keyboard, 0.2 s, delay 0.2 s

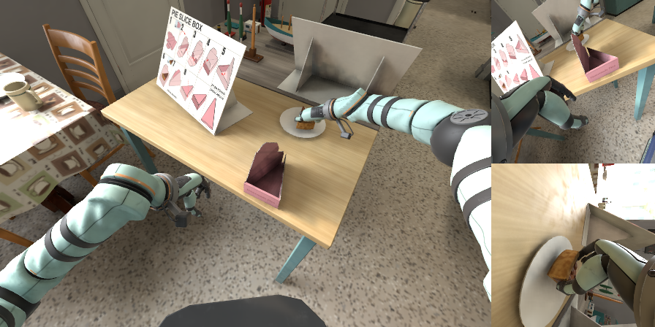R 219 517 591, 5 79 61, -100 1 8, 29, tips 13 11 104, 13 68 105, 5 38 54. L -91 452 230, 22 97 -10, -30 -3 -95, 22, tips 13 -15 105, 13 -63 105, 5 -37 62. Base. Head -6 45. Camera 556, 1 79 61, 100 -1 0

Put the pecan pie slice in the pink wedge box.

R> a1 r3 x15 L> x1
